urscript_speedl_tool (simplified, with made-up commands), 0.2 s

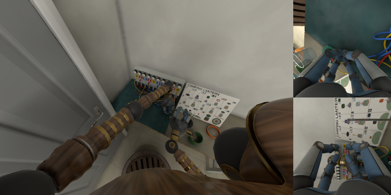R 281 690 362, 43 0 90, -64 71 31, 35, tips 0 -28 179, 28 0 179, 0 27 179, -28 0 179. L 203 879 447, 5 91 -41, -78 30 56, 0, tips 0 9 180, 10 1 180, 0 -8 180, -12 -3 181. Base. Head -10 54. Camera 905, 0 81 58, 100 0 0

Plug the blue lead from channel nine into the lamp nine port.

right: speedl(in_tool([0.000, 0.000, 0.000, 0.00, 0.00, 0.00]), a=5)
right: rq_move(209)
right: set_thumb([0.000, 0.000, 0.000])
right: set_index([0.000, 0.000, 0.000])
right: set_middle([0.000, 0.000, 0.000])
right: set_ring([0.000, 0.000, 0.000])
left: speedl(in_tool([-0.006, -0.047, -0.032, -0.07, -0.20, 0.05]), a=5)
left: rq_move(255)
left: set_thumb([0.000, 0.010, 0.010])
left: set_index([0.009, -0.004, 0.014])
left: set_middle([0.004, -0.013, 0.014])
left: set_ring([-0.010, 0.000, 0.010])
set_base([0.000, 0.000, 0.00])
set_head([0.00, 0.00])
